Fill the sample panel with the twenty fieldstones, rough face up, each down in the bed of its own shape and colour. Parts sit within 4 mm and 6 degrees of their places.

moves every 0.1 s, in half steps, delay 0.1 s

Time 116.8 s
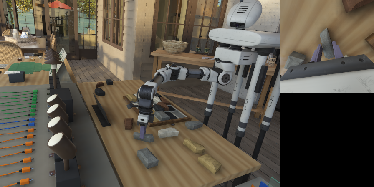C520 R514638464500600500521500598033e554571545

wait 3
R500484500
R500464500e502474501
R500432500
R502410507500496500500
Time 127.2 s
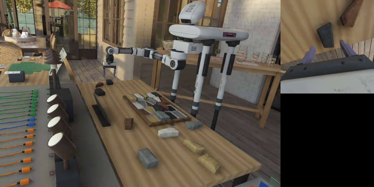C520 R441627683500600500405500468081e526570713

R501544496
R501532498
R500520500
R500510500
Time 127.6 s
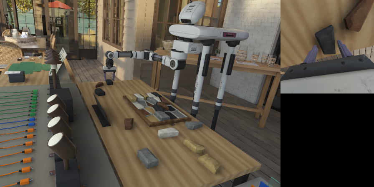C520 R441636682501600499406501467066e525575713

hold
hold
R500500500500500500473
hold
hold
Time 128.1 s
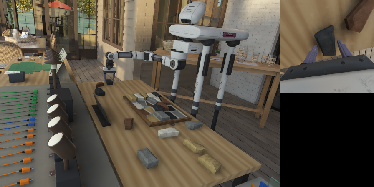C520 R441637682501600499406501467066e525576713

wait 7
R501500498
hold
hold
R501484498
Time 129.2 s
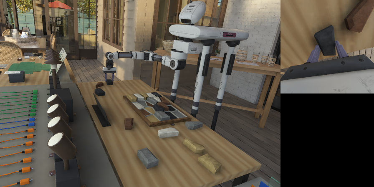C520 R441637682501600499406501467051e525576713

R501464498
R501432498e504460501
R505410495e501446498
R519418476e508452502
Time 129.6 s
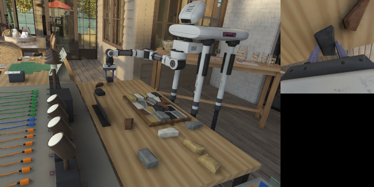C520 R441628682501600500406501467051e525573713

R538446450499500502500e513472507
R558474420e519486513
R576490398498500501500e517494513
R587498386498500501500e512500509
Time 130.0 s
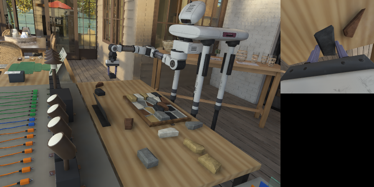C520 R450619670500600500406500467051e528566715

R592500385498500501500e505496503
R594500384497500503500e499494498
R596500386e490492491
R598500387498500501500e481492485
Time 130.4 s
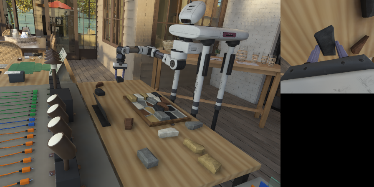C520 R469619646497600499406497467051e530565716

R599498389498500501500e471492476
R601498390497500503500e465488468
R601498390e454482455
R604500393498500501500e445482440
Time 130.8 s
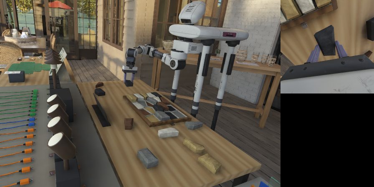C520 R492618621495600498406494468051e522561709

R604498393498500501500e438484430
R608498396497500503500e434480413
R610498396497500503500e432474398
R612498397e432470379
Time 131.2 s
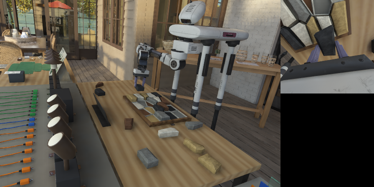C520 R511618603493600497406492468051e512558698

R611498399498500501500e437470360
R614500402498500501500e448468344
R616500402497500503500e459468330
R618502405e477472318
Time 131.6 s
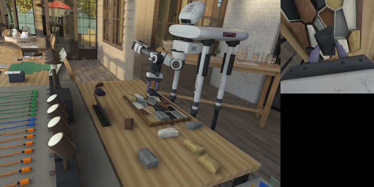C520 R537619581490599496406490468051e497550661

R617504406497500503500e494476315
R613510414e510484325
R600510425496500501500e525488347
R571508448e525494397
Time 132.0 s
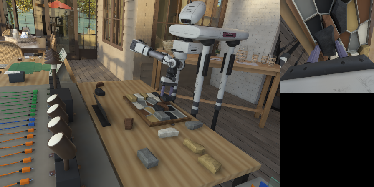C520 R559621564488599495406487468051e499546625

R539504469
R516500486
hold
hold
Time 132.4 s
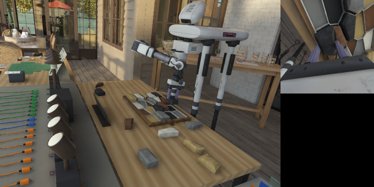C520 R564621560488599494406487468051e501546618

hold
R499516502
R499534504500498500500
R501542504
R501538502500498500500
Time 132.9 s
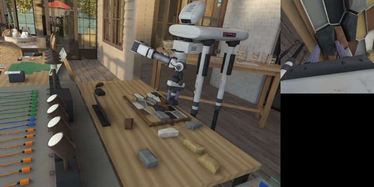C520 R564626561489599494406487468051e500549617

R499530502
R499522502
R500514500e503498495
R500510500500500500510e503498495
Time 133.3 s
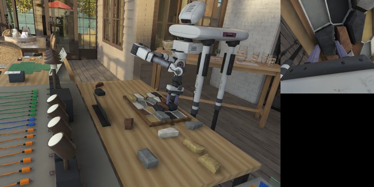C520 R564632561489599495406487467051e500551615

R500504500500500500503
R500500500500500500507
R500488500
R496478499
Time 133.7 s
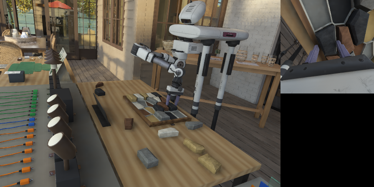C520 R565633561489599495406488467059e500551615

R498482499
R500492500
hold
hold
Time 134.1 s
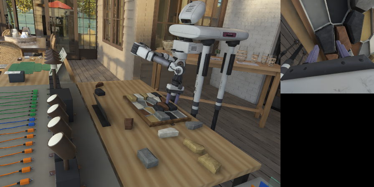C520 R564630561488599494406487467058e500550616

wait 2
R500494500
R496486501500504500512
R479472511499516498500
R458464528497532497500
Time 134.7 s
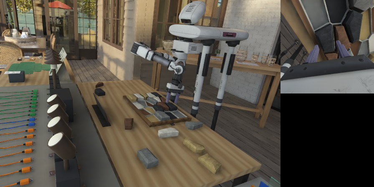C520 R563627562489599495405488471058e500549619

R429468550495552497500e480480617
R407478565493570494500e487486647
R392488573494582492500e495496664
R387496576494584492500e509502664
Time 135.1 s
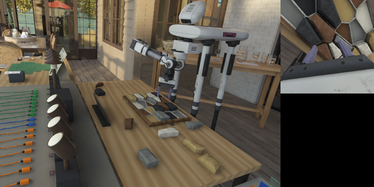C520 R545622574490599495402491517070e497546647

R387500576493584494500
R387502576495584495500
R387500576495586495500
R387500576495586495500e549502614
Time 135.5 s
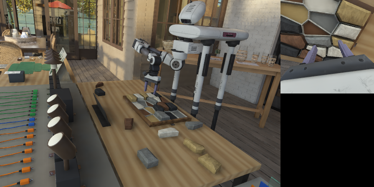C520 R525622587492600496424497565070e501548671

R389500577495584497500e552498596
R389500577497584497500e549498583
R389500577497584495500e543502565
R389498577497584495500e538502553
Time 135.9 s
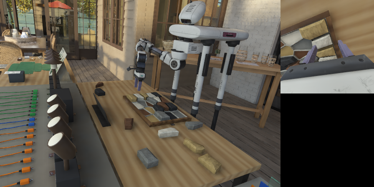C520 R502622603494600497475501597070e511549692

R387498576497584497500e531502541
R389500577497584497500e524502529
R389500577497586497500e516500517
R390500575497586497500e508500508
